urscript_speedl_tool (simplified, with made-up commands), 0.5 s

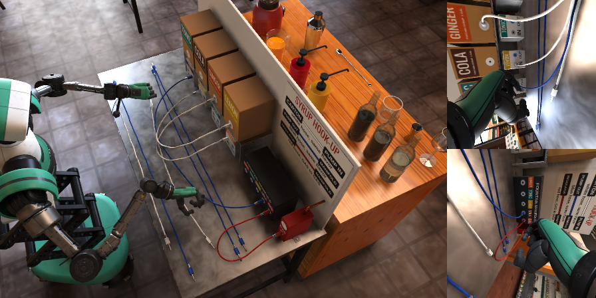R -103 1263 563, 47 68 -57, 77 1 64, 10, tips 17 30 106, 18 65 108, 6 44 74, -10 40 66, -21 39 59. L -368 1284 1181, 10 68 73, -99 1 13, 10, tips 17 -29 106, 18 -65 107, 6 -44 74, -10 -40 66, -22 -39 60. Base. Camera 2192, 0 83 56, 100 0 0

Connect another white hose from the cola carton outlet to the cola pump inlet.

right: speedl(in_tool([-0.021, -0.030, 0.195, 0.18, 0.02, 0.16]), a=5)
right: rq_move(229)
right: set_thumb([0.000, 0.000, 0.000])
right: set_index([0.000, 0.000, 0.000])
right: set_middle([0.000, 0.000, 0.000])
right: set_ring([0.000, 0.000, 0.000])
right: set_little([0.000, 0.000, 0.000])
left: speedl(in_tool([0.035, 0.000, 0.078, -0.31, 0.02, -0.29]), a=5)
left: rq_move(229)
left: set_thumb([0.000, 0.000, 0.000])
left: set_index([0.000, 0.000, 0.000])
left: set_middle([0.000, 0.000, 0.000])
left: set_ring([0.000, 0.000, 0.000])
left: set_little([0.000, 0.000, 0.000])
set_base([0.000, 0.000, 0.000])
